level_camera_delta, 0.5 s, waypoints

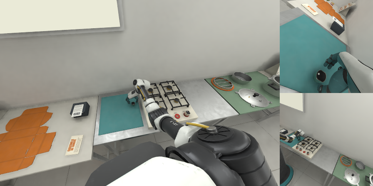R -66 705 505, 1 100 0, -100 1 -9, 52, tips 15 13 124, 24 80 125, 6 80 125, -10 40 66, -21 39 59. Base. Head -26 49. Camera 760, 0 75 66, 100 0 0

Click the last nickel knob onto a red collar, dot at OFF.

R501526498501500501501t500499500i500500500m500500500r500500500l500501499 B500500500
